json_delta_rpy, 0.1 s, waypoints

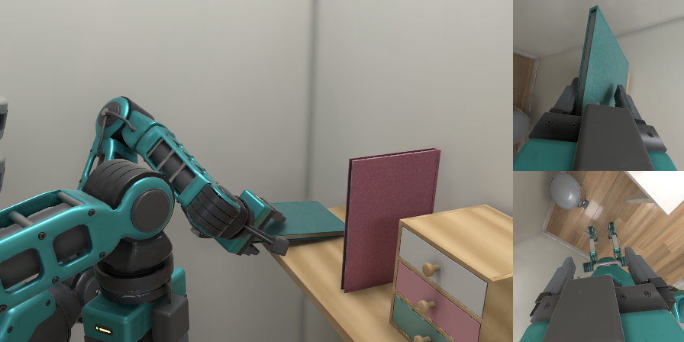R 346 8 1137, 0 0 -100, 0 -100 0, 94. L 280 466 1097, 3 85 -53, 48 45 75, 66. Camera 618 -336 1522, -38 86 -33, 91 40 0

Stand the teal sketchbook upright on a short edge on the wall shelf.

{"right": {"position": {"x": -0.2, "y": 0.0, "z": 0.1}}, "left": {"position": {"x": 0.1, "y": 0.6, "z": 18.6}, "rotation": {"roll": -0.1, "pitch": 0.2, "yaw": 1.4}, "grip": 0.62}}
